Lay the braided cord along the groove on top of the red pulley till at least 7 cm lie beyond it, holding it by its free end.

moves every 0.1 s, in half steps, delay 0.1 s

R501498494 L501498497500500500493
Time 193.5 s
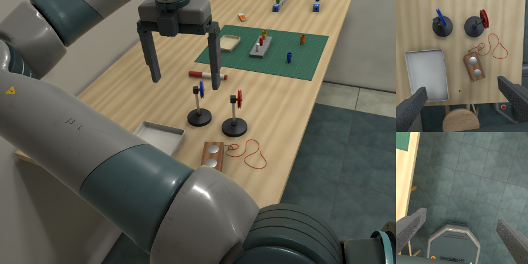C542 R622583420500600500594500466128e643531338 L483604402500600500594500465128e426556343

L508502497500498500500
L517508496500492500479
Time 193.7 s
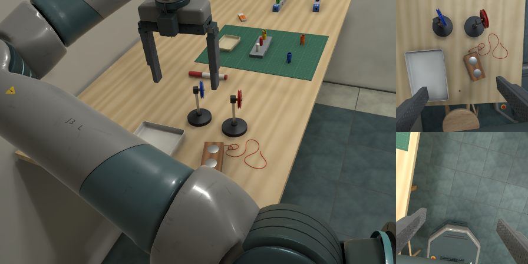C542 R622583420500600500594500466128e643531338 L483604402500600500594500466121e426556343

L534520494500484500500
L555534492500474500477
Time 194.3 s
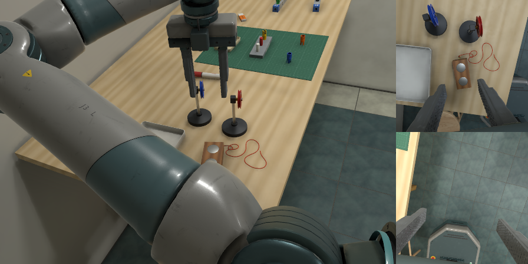C542 R622583420500600500594500466128e643530338 L497614401499600499599501488057e430554348

L599588489502456499500e550506560
L594596489501458497490e554514562
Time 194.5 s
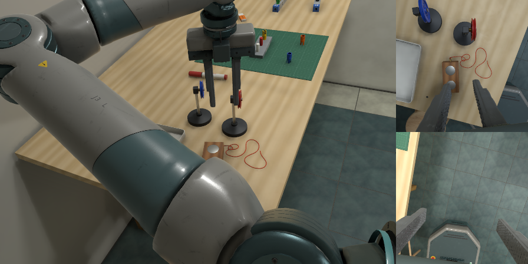C542 R622583420500600500594500466128e643530338 L505621401499600500600501502040e434554353

L587604489501464497500e553522561
L576612492501468497497e555526559
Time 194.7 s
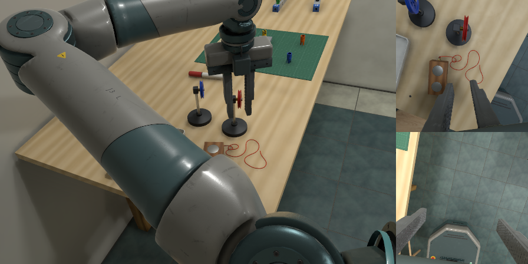C542 R622583420500600500594500466128e643530338 L511627400499600500599501511030e438554358

L564612491501476497500e550526553
L550606492501482497500
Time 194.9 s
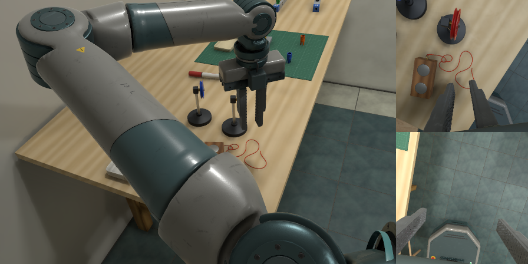C542 R622583420500600500594500466128e643531338 L519639400499600499597501523027e443556363

L537584494
L524560496502494499500
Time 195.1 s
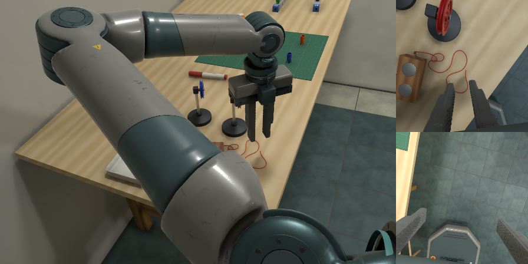C542 R622583420500600500594500466128e643530338 L523648399499600499596501528027e447558367

L514534495
L507516496
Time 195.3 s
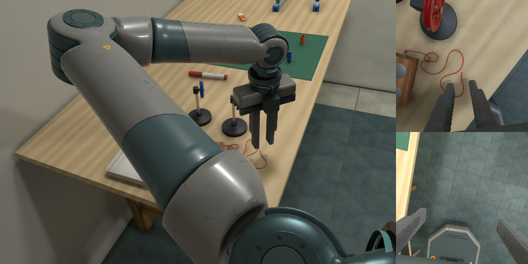C542 R622583420500600500594500466128e643530338 L525653399500600500596500529027e449560369

L503504498
hold
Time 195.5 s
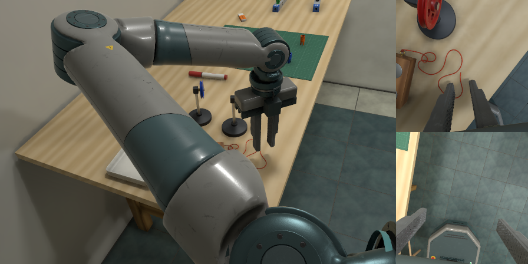C542 R622583420500600500594500466128e643530338 L526654399500600500596500529027e450561370

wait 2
L501498497
hold
L501496494
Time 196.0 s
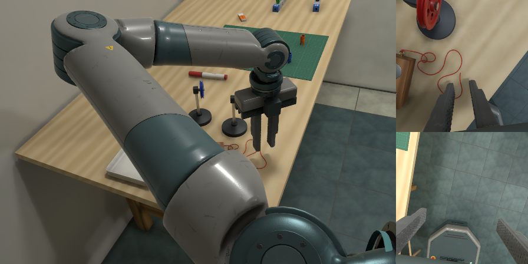C542 R622583420500600500594500466128e643530338 L526654399500600500596500529027e450561370

hold
hold
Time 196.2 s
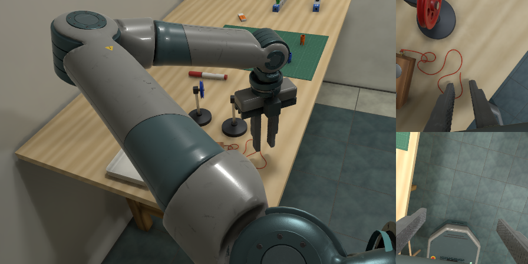C542 R622583420500600500594500466128e643530338 L526654399500600500596500529027e450561370

hold
L501498497500500500497
L501504497
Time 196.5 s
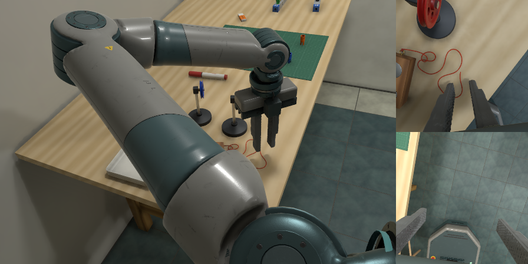C542 R622583420500600500594500466128e643530338 L526654399500600500596500529027e450561370

L499512498
L499526498500500500495
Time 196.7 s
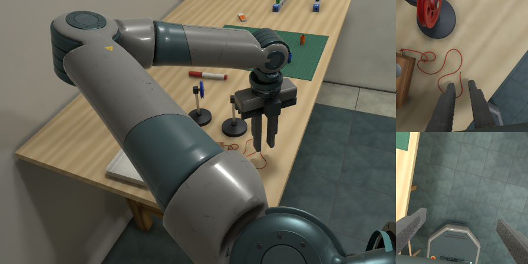C542 R622583420500600500594500466128e643530338 L526655399500600500596500529024e450561370

L497536499500500500493e500536507
L497538499e500538507
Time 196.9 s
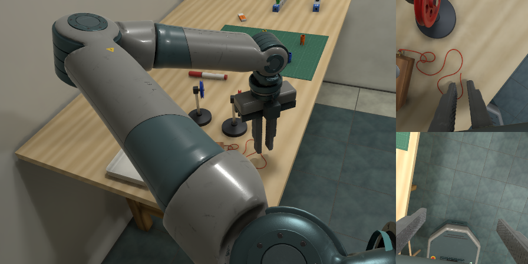C542 R622583420500600500594500466128e643530338 L525657399500600500596500529017e450562370

L497534499
L500526500
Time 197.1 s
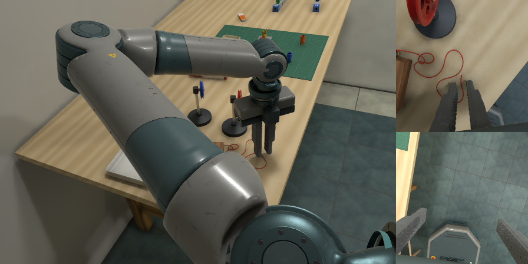C542 R622583420500600500594500466128e643531338 L525661399500600499596500529017e449566371

R502498496 L502520499
hold
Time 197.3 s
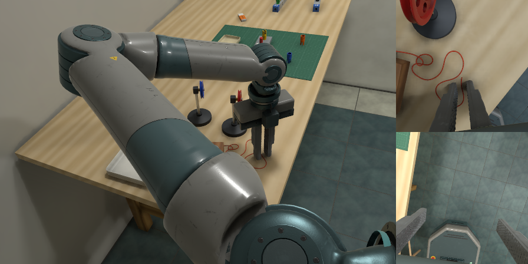C542 R622583420500600500594500466128e643531338 L525662399500600500596500529017e450567371

L501504497
hold
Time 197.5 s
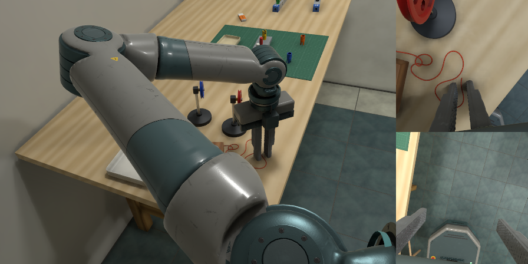C542 R622583420500600500594500466128e643531338 L525663399500600500596500529017e450568371

hold
L501502497
L501500497500500500483
hold
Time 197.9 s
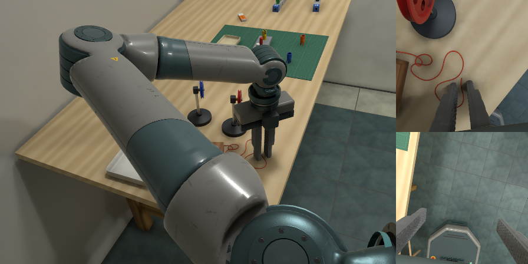C542 R622583420500600500594500466128e642531338 L525663399500600500596500529017e450568371

hold
hold
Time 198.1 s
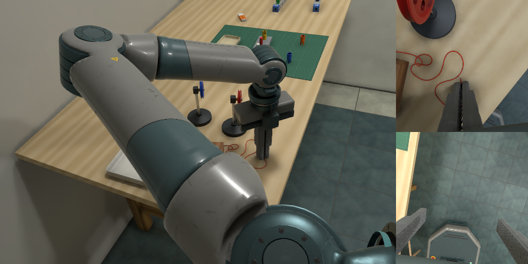C542 R622583420500600500594500466128e642531338 L525663399500600500596500529000e450568371

L501498497
L501488497
L500472500
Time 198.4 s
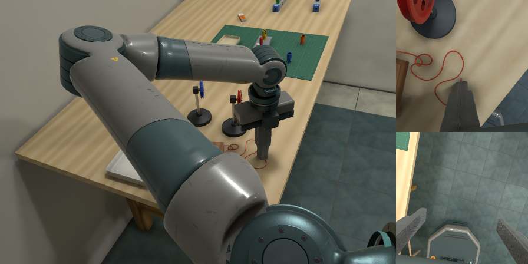C542 R622583420500600500594500466128e642531338 L525663399500600500596500529000e450568371

L499446503
L501424504503502501500
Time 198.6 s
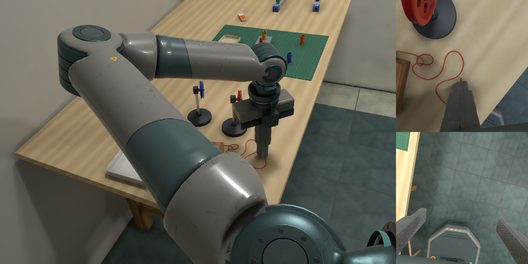C542 R622583420500600500594500466128e642531338 L525661399500600500596500529000e449567371

L498400508503508501500e494460487
L498382511503512501500e494452485
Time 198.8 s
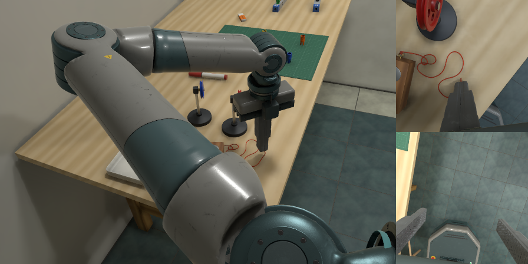C542 R622583420500600500594500466128e642531338 L525655400500600501596500529000e448565370

L496368515503516501500e496448483
L496366515504516502500
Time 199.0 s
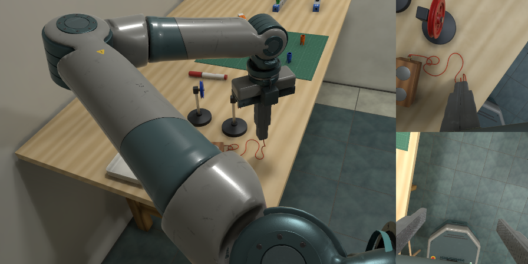C542 R622583420500600500594500466128e643531338 L524644401500600501597499525000e448561368

L493366514504516502500
L490374514504518502500
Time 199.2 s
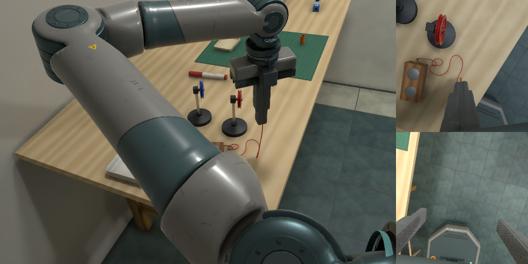C542 R622583420500600500594500466128e643531338 L524633403500600503598499520000e447557367

L471410522507526503500
L450454529509534503500
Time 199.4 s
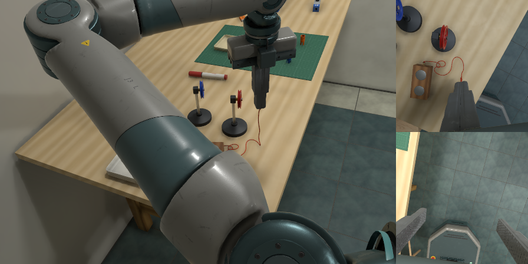C542 R622583420500600500594500466128e643531338 L523623404500600504599500515000e446554365

L438504544513538501500e463522474
L441536559513538501500
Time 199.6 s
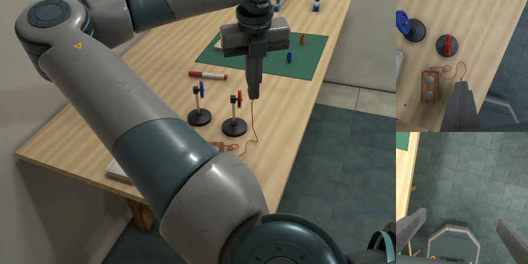C542 R622583420500600500594500466128e642531338 L519619407500600507600500504000e444553363

L463546571512530499500
L486542575508520502500
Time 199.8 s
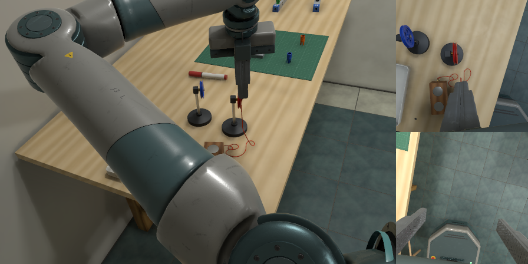C542 R622583420500600500594500466128e642531338 L513623412501599510600499493000e441556361

L502530564506512501500
L506518544506506501500
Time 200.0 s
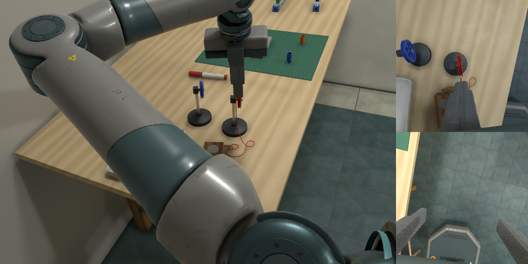C542 R622583420500600500594500466128e643531338 L512627419502599512599500488000e441558362

L504508524
hold
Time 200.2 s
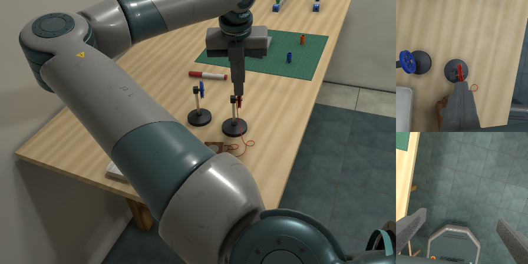C542 R622583420500600500594500466128e643531338 L513628422502599512599500486000e443559363

hold
hold
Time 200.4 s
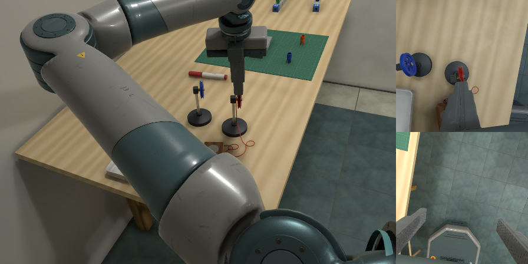C542 R622583420500600500594500466128e643530338 L513629424502599514599500486000e443559364

hold
hold
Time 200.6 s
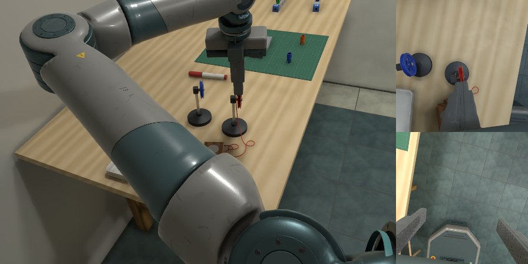C542 R622583420500600500594500466128e643531338 L513629424502599514599500486000e443559364

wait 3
L504496495
L509496492
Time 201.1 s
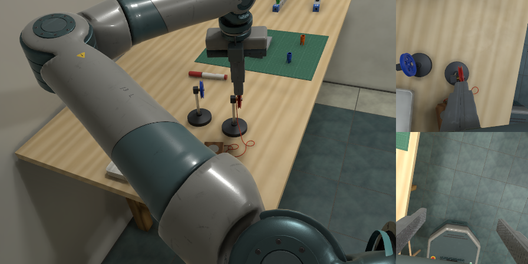C542 R622583420500600500594500466128e643531338 L513629424502599514599500486000e443559364

L511496488
L511498488
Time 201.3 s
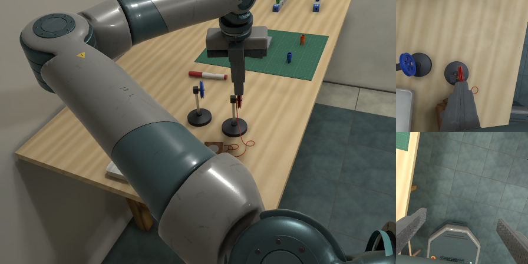C542 R622583420500600500594500466128e643531338 L513629423502599514599500486000e443559364

hold
hold
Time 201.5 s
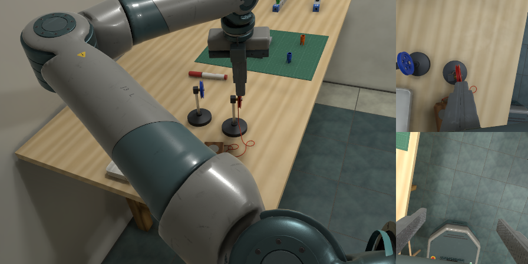C542 R622583420500600500594500466128e643531338 L514629423502599514599500486000e443559364

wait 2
L502498499
L503500501
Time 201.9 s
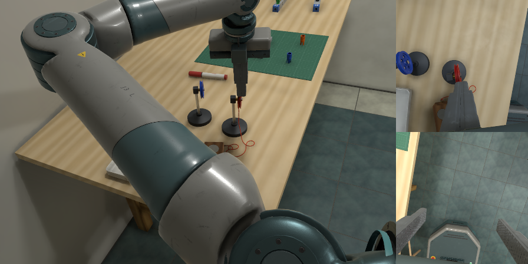C542 R622583420500600500594500466128e643531338 L515629422502599514599500486000e443559364

L504500507
L505498514
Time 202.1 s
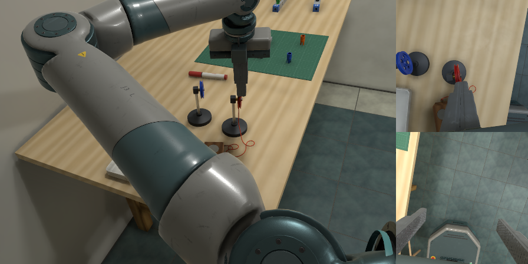C542 R622583420500600500594500466128e643531338 L515629422502599514599500486000e443559364

L506498523
L506498527
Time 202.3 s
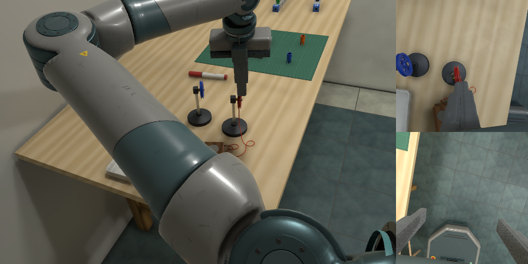C542 R622583420500600500594500466128e643531338 L515629423502599514599500486000e444559365

L506498527e524492518
L506498530
